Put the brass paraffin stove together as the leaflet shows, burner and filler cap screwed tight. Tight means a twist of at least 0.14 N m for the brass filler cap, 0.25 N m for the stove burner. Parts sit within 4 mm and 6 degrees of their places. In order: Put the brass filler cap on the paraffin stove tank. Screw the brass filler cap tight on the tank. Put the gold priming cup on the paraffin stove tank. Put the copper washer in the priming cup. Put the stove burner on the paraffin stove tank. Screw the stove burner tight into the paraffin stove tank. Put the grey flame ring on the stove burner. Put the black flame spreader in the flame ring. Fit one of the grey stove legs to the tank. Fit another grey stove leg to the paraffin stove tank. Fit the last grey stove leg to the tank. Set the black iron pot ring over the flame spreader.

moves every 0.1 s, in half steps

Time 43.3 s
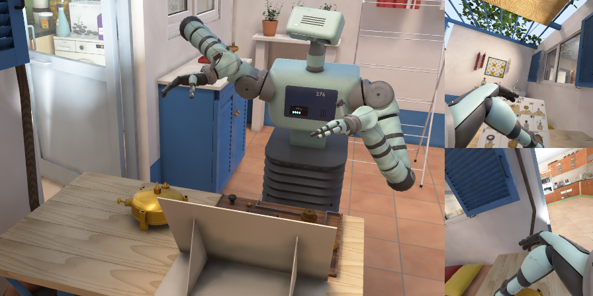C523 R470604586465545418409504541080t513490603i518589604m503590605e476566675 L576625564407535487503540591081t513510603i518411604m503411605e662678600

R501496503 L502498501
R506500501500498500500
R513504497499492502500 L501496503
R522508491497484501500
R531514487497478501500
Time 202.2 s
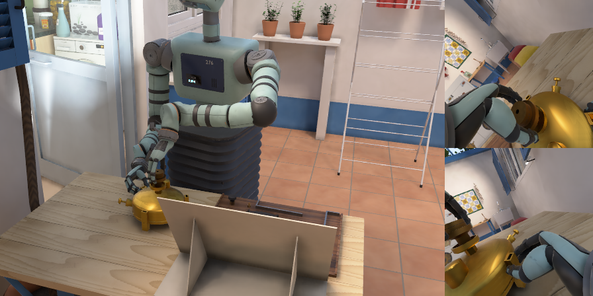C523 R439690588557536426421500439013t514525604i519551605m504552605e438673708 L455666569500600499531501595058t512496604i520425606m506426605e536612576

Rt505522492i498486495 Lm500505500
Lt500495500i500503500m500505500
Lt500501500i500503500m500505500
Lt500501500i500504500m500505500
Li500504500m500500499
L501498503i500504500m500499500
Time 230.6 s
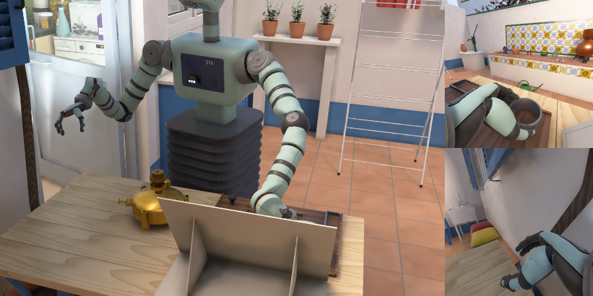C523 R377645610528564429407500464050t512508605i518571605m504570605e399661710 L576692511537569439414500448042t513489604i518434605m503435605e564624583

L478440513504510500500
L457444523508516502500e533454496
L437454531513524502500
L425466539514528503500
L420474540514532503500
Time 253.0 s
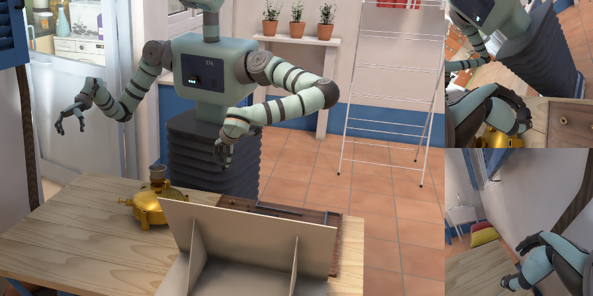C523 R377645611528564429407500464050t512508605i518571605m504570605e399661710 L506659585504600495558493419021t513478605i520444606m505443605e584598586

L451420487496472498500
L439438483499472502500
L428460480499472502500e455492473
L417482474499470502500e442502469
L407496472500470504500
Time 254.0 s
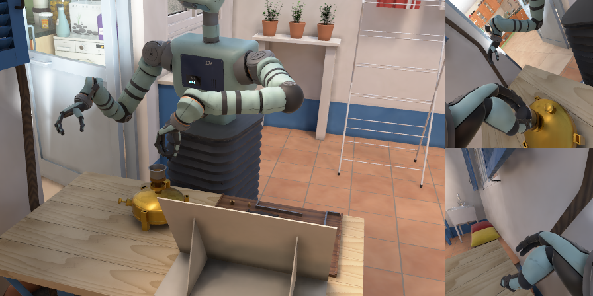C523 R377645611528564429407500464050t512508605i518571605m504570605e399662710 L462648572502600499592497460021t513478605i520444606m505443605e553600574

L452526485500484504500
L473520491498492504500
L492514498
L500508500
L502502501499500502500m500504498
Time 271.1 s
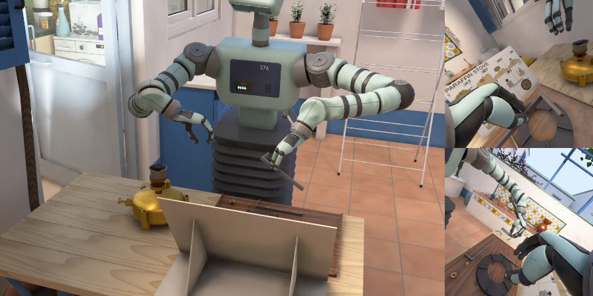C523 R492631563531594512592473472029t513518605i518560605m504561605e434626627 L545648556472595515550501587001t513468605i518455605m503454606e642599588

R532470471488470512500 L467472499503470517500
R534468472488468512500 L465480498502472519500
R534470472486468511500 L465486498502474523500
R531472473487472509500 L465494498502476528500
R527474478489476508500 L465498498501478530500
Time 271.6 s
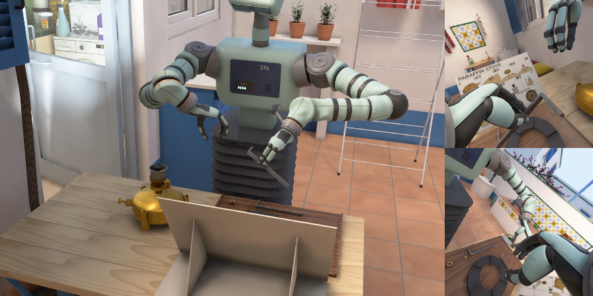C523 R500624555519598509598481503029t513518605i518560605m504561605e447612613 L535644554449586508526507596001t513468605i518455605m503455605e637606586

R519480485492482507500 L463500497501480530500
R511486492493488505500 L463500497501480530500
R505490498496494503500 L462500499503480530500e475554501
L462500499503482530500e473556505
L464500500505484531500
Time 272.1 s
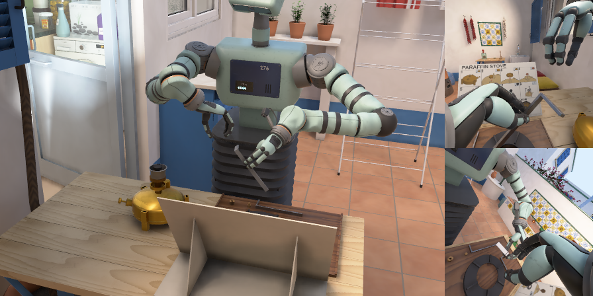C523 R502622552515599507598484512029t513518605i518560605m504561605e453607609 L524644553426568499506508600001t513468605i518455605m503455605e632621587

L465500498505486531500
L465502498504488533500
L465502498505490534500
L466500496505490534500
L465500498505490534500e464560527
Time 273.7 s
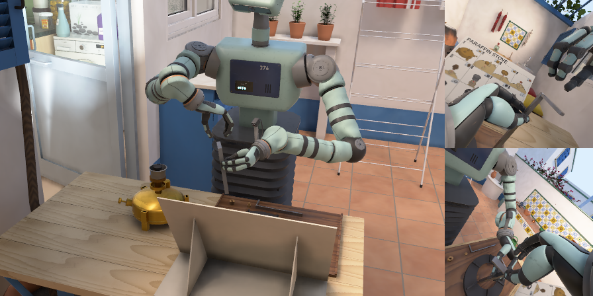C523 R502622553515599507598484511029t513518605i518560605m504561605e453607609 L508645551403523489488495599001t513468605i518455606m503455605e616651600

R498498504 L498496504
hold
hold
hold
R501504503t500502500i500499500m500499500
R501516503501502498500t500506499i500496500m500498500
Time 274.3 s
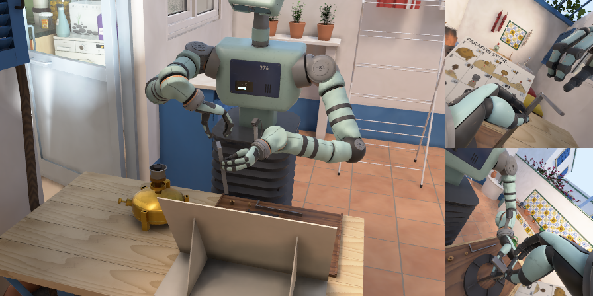C523 R502622553515599507598484511029t513518605i518560605m504560605e453607609 L507645551403523489488496599001t513468605i518455606m503455605e615651600

R503526504t500502500i500499500m500499500
R504530502t500505499i500497499m500498499
R503528504t500499500i500499500m500498500
R504522504i500500501m500499500
R504512504i500501500
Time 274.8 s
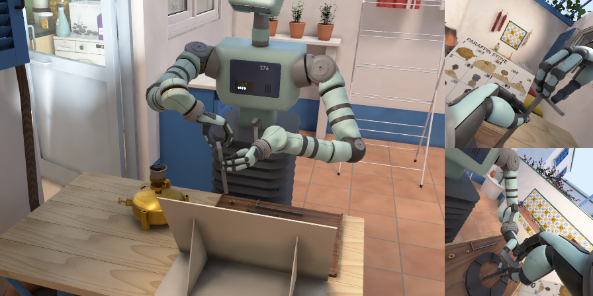C523 R503630553516598507598483511023t513522604i518557605m504558605e453612610 L507645551403523489488495599001t513468605i518455606m503455605e615651600

hold
R498500504
hold
hold
R501496503
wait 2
R501496503t500502500i500499500m500498500
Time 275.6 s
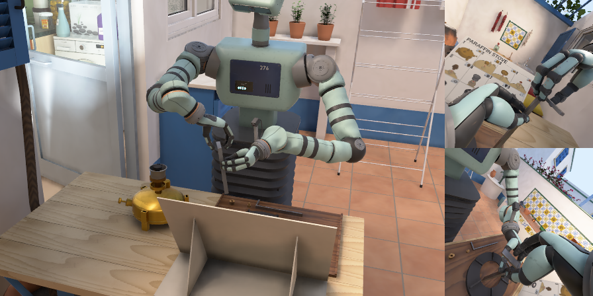C523 R503631553516598507598483510024t513521604i518558605m504558605e453613611 L507645551403523489488496599001t513468605i518455606m503455605e616651600

R502496501t500505500i500497500m500495500
hold
R501498503t500504500i500497500m500495500
Rt500504500i500497500m500495500
Ri500497500m500495500
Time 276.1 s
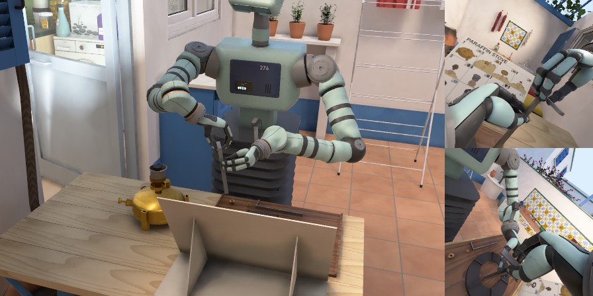C523 R503631552516598507598483510012t513527604i518553605m504551605e454613610 L507645551403523489488495599001t513468605i518455606m503455605e616651600

Rt500504500i500497500m500495500
Rt500499500i500497500m499500500
Ri500497501
Ri500497501
Ri500495500
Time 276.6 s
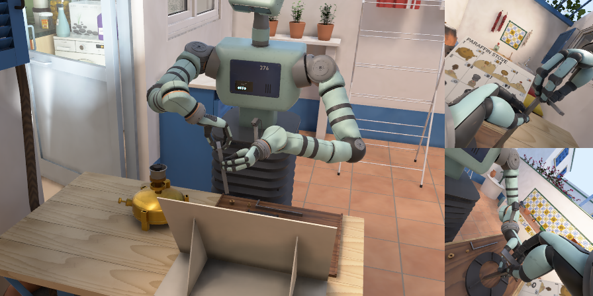C523 R503631552516598507598483510011t513526604i518550606m503550605e454613610 L507645551403523489488496599001t513468605i518455606m503455605e616651600

Ri500493500m501500500
Rt500503500i500497499m501499500
Rt500508498i500496498m501497499
Rt501512497i499495497m500496499
Ri499494497
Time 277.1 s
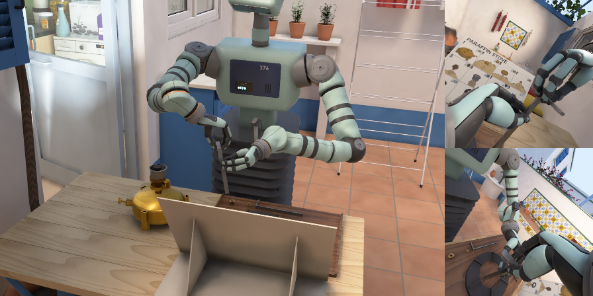C523 R503631552516598507598483510008t513527604i518548606m504549605e454613610 L507645551403523489488496599001t513468605i518455606m503455605e615651600

Ri499492497m500497499
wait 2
Lt500494498i500504499m500502499
Lt500499500i500501500m500501500
Lt500501500i500499500m500499500
Lt500502500i500498500m500498500
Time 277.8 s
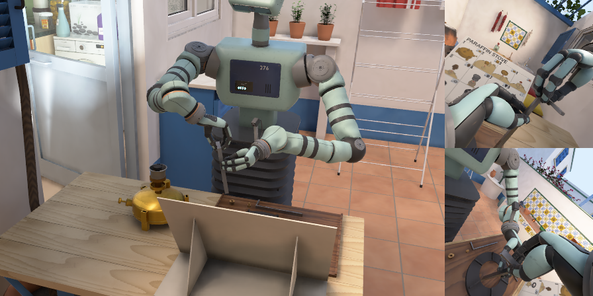C523 R503632552516598507598483510008t513527604i518547605m504548605e454613610 L507645551403523489488496599003t513469605i518454606m503454606e615651600

Lt500502500i500497500m500497500
Lt500502500i500497500m500497500
Lt500506500i500493500m500493500
Li500494499
Lt500503499
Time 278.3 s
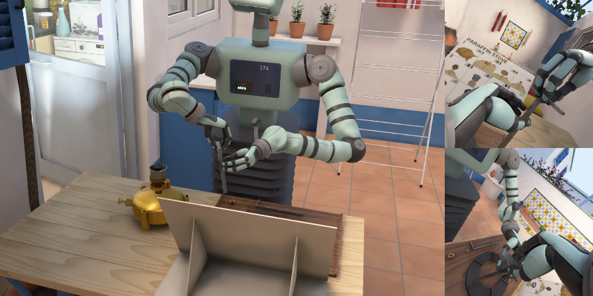C523 R503632552516598507598483510008t513527604i518547605m504548605e454613610 L507645551403523489488495599014t512474605i518447606m503447606e615651600

hold
hold
hold
L507494504
L522492504
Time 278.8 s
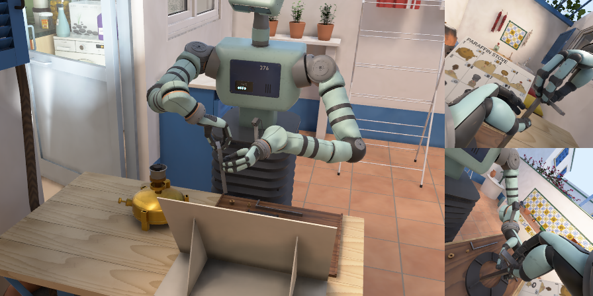C523 R503632552516598507598483510008t513527604i518547605m504548605e454613610 L508644551403523489488495599017t513475604i518446605m503446606e616651600

L540490509
L561488512499498497500
R495496502500502500500 L565494517496498489500e562472511
R481498497499506502500 L555506520496498480500
R459500488500510504500 L540518522495496473500
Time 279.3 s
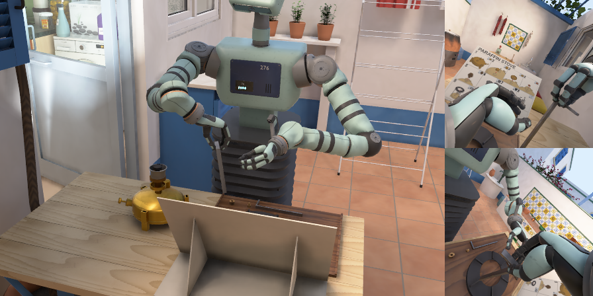C523 R502632552516599507598484508008t513527604i518547605m504548605e453613611 L523644554406530487486498599017t513475604i518446605m503446606e630646603

R434500480499514506500 L530528524494496468500
R417500474496518507500 L524532523495498464500
R407502472496522509500 L520532523496500462500e511482487
R405502475497522510500 L520532523496500462500e507482486
R403500483499524511500 L522532524497502465500
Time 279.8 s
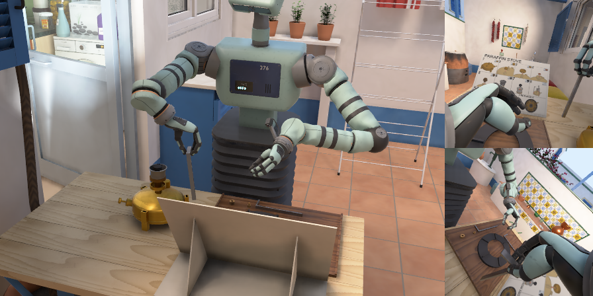C523 R479633545510599503599491491008t513527604i518547605m504548605e446609612 L531654560421558483485508599017t512475604i518446605m503446606e634642602

R401496498497524510500 L522530522500504464500
R402494514497524510500 L522530524500506464500
R409494526498522508500 L520532523498506463500
R420494534498520508500 L519532521498508463500e495488487
R441496533499516506500t501510497i500494498m500497498 L519530521500508464500e495486484
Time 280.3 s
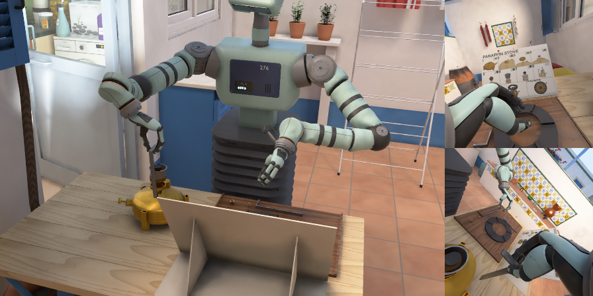C523 R454633548502600500595498470008t513527604i518547605m504548605e432609622 L537665565444581485494514599017t512475604i518446605m503446606e635639600

R466500523500510504500 L521530521502510465500
R485500513 L521530521504512466500
R495498506500502500500 L522530520504512466500
R501498503 L520532519504512466500
L519532521504512466500
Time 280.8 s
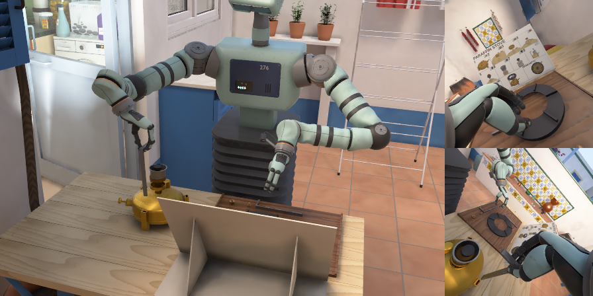C523 R448633551500600500594500465008t513528604i518548606m504548605e428610626 L544675570471595491509512599017t512475604i518446605m503446606e633638598

L519530521504514466500
L519530521505516467500e487494485
L518530518504516469500e487494485
L516528517504516470500
L514522516504512478500
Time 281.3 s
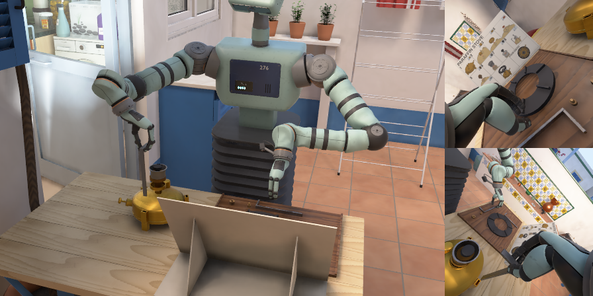C523 R448633551500600500594500465008t513528604i518548606m504548605e428610626 L549684575501600496526504597017t512475604i518446605m503446606e630638595

L510514512504508484500
L505506507503506490500
L503500504
hold
hold
hold
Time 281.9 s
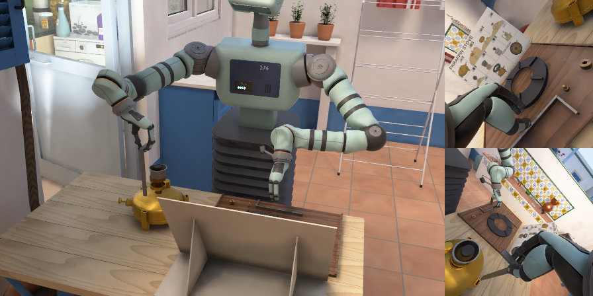C523 R448633551500600500594500465008t513528604i518548606m504548605e428610626 L551686577508600498530500595017t512475604i518446605m503446606e629638595

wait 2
R500496500
R497496496
R498496495
R500496496
R499496497
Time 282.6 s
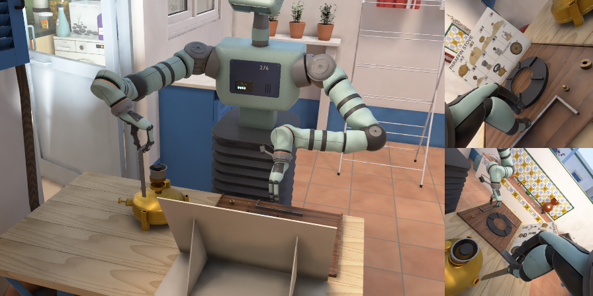C523 R448633550500600500594500465008t513528604i518548606m504548605e430610625 L551686577508600498530500595017t512475604i518446605m503446606e629638595

hold
hold
hold
hold
hold
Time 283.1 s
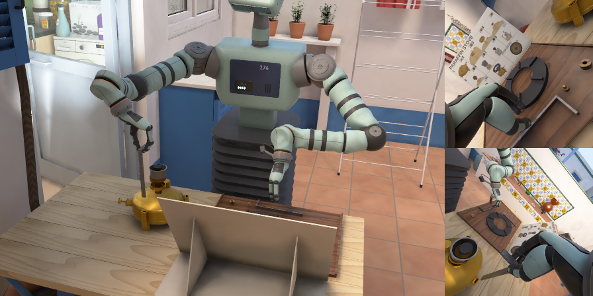C523 R448633549500600500594500465008t513528604i518548606m504548605e430609624 L551686577508600498530500595017t512475604i518446605m503446606e629638595

hold
hold
hold
hold
hold
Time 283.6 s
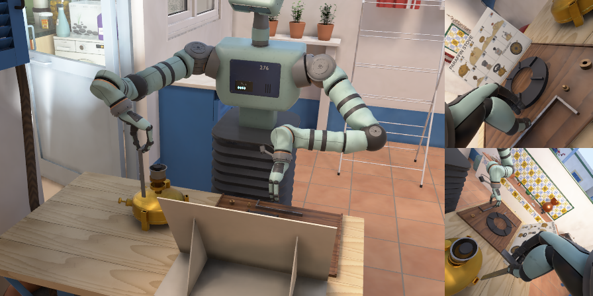C523 R448633549500600500594500465008t513528604i518548606m504548605e430609624 L551686577508600498530500595017t512475604i518446605m503446606e629638595

R503496504
hold
hold
R501504503
R501514503
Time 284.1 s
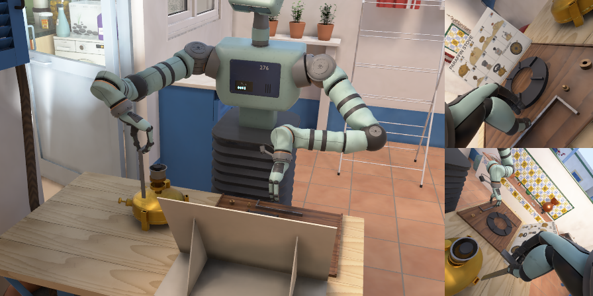C523 R448635550500600500594500465008t513528604i518548606m504548605e430610624 L551686577508600498530500595017t512475604i518446605m503446606e629638595

R501524503
R501532503t502510497i499493497m500497499
R501532503
R502528501
R501522503
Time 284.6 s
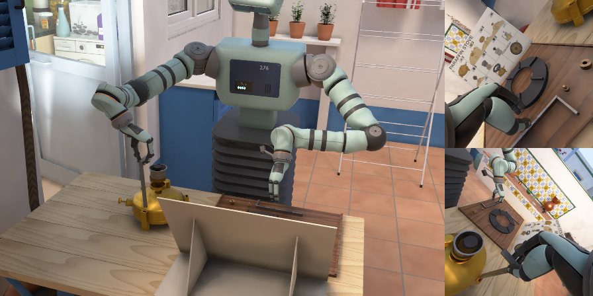C523 R448644549500600500594500465008t513528604i518548605m503548605e431614625 L551686577508600498530500595017t512475604i518446605m503446606e629638595

R503514504
R503508504
R501508503
hold
hold
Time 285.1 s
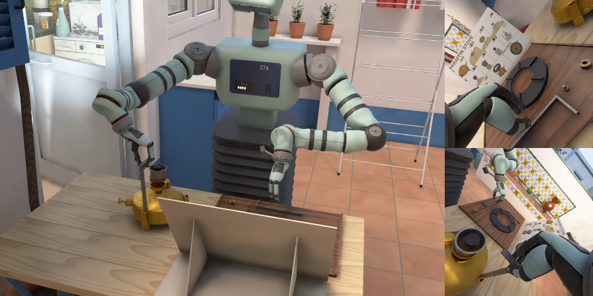C523 R448646550500600500594500465007t513528604i518548605m503548605e431616626 L551686577508600498530500595017t512475604i518446605m503446606e629638595

hold
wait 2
R501496503
R501490503
R501482503
R501472503
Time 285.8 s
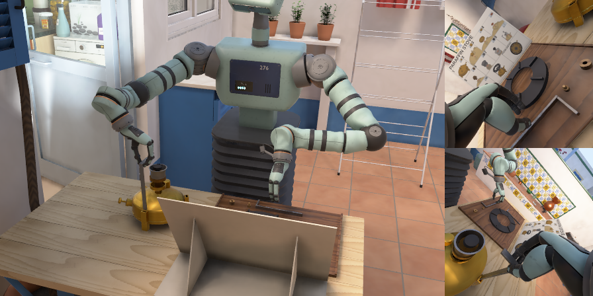C523 R448644549500600500594500465008t513528604i518548605m503548605e431616626 L551686577508600498530500595017t512475604i518446605m503446606e629638595

R501458503
R501446503
R501452503
R503464504
R501480503
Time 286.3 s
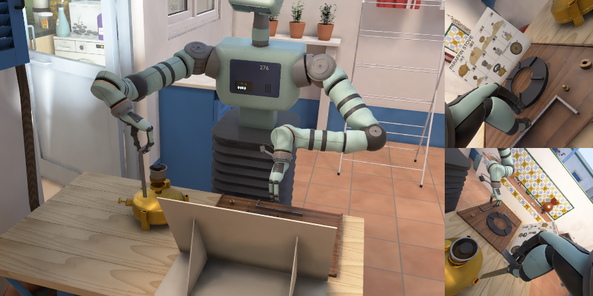C523 R448634550500600500594500465008t513528604i518548605m503548605e430610624 L551686577508600498530500595017t512475604i518446605m503446606e629638595

hold
hold
hold
Rt500510497i500493498
hold
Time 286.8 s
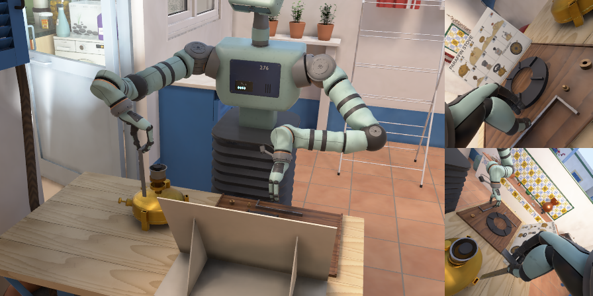C523 R448633549500600500594500465008t513528604i518548606m503548605e430609624 L551686577508600498530500595017t512475604i518446605m503446606e629638595

hold
hold
hold
R501504503
R501514503
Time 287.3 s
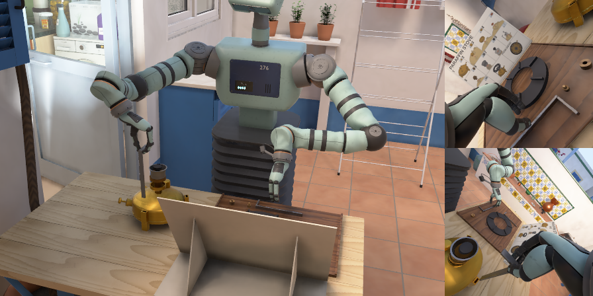C523 R448635549500600500594500465008t513528604i518548606m503549605e430610624 L551686577508600498530500595017t512475604i518446605m503446606e629638595

R500524500
R500530500
R500530500
R500526500
R501520503
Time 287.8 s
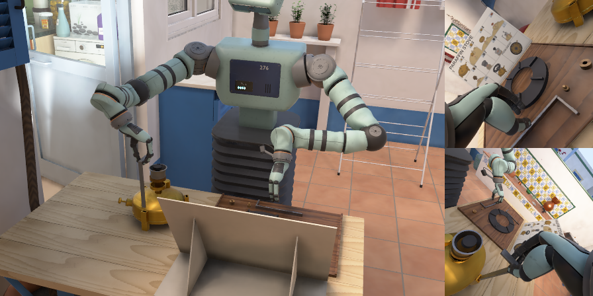C523 R447643549500600500594500465008t512528604i518548606m503549605e431614625 L551686577508600498530500595017t512475604i518446605m503446606e629638595

R501514503
R501510503
R501508503
hold
R501498503
hold
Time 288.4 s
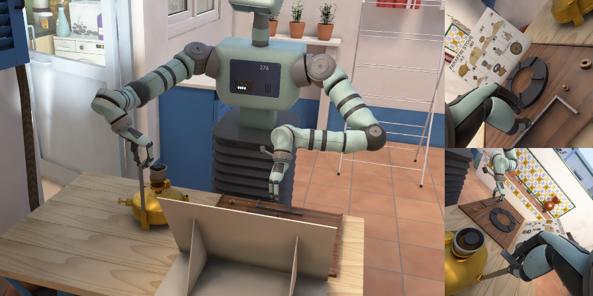C523 R447646549500600500594500465007t512528604i518548606m503549605e431616625 L551686577508600498530500595017t512475604i518446605m503446606e629638595

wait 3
R501494503
R501488503
R501480503
R501472503
R503458504
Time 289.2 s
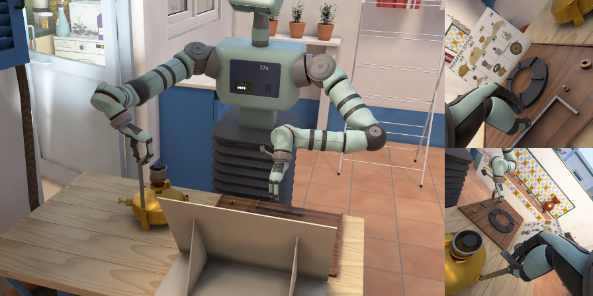C523 R447642549500600500594500465008t512528604i518548606m503549605e431614625 L551686577508600498530500595017t512475604i518446605m503446606e629638595

R503448504
R501452503
R501466503
R501480503t502510497
hold
